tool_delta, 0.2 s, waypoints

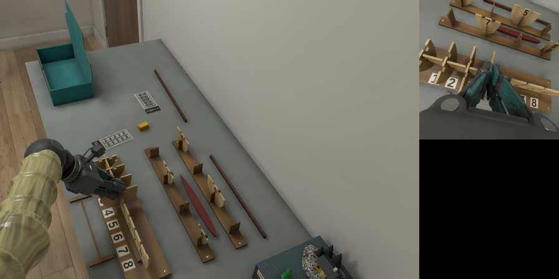R -191 845 665, 54 79 28, 45 0 -89, 3. Camera 948, 5 69 72, 100 -8 0

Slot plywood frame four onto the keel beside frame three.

R500500500500500500516
